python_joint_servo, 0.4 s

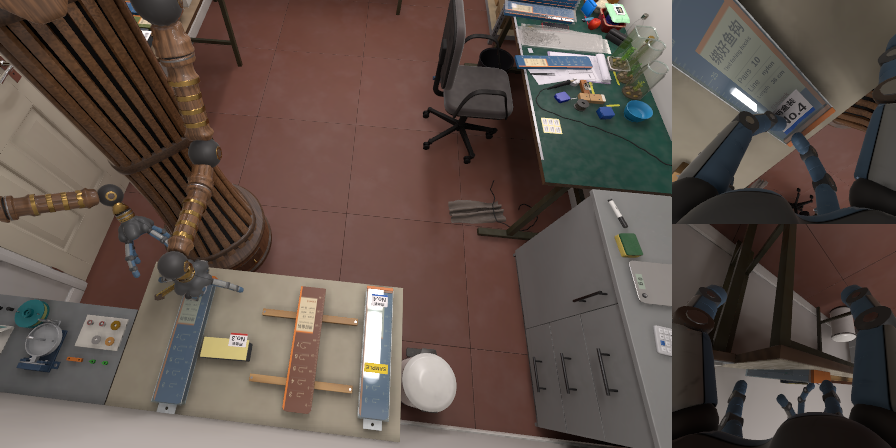R joints -87 -53 5 117 -41 -69 53, 312 -231 -6, 67 -4 -74, 51 75 42, 195, tips 0 -110 179, 110 0 179, 0 109 179, -110 0 179. L joints -27 21 -12 77 8 -100 87, 560 -121 51, -7 -1 -100, -67 -74 6, 195, tips 0 147 156, 9 0 175, 0 -140 160, -29 0 174. Torso joints 543. Base. Camera 1106 82 1262, -35 26 -90, 59 81 0
right.servo_j([-1.522, -0.917, 0.093, 2.047, -0.723, -1.204, 0.931])
right.gripper.move(0.195)
right.move_thumb(0.000, -0.110, 0.179)
right.move_index(0.110, 0.000, 0.179)
right.move_middle(0.000, 0.109, 0.179)
right.move_ring(-0.110, 0.000, 0.179)
left.servo_j([-0.474, 0.371, -0.207, 1.345, 0.133, -1.753, 1.520])
left.gripper.move(0.195)
left.move_thumb(0.000, 0.147, 0.156)
left.move_index(0.009, 0.000, 0.175)
left.move_middle(0.000, -0.140, 0.160)
left.move_ring(-0.029, 0.000, 0.174)
torso.move(0.543)
base.move(0.000, 0.000, 0.000)

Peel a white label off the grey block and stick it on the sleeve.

right.servo_j([-1.521, -0.917, 0.092, 2.048, -0.724, -1.204, 0.932])
right.move_index(0.109, 0.000, 0.179)
right.move_middle(0.000, 0.110, 0.179)
right.move_ring(-0.109, 0.000, 0.179)
left.servo_j([-0.480, 0.396, -0.205, 1.319, 0.140, -1.752, 1.522])
left.move_index(0.013, 0.001, 0.180)
left.move_ring(-0.041, 0.000, 0.176)
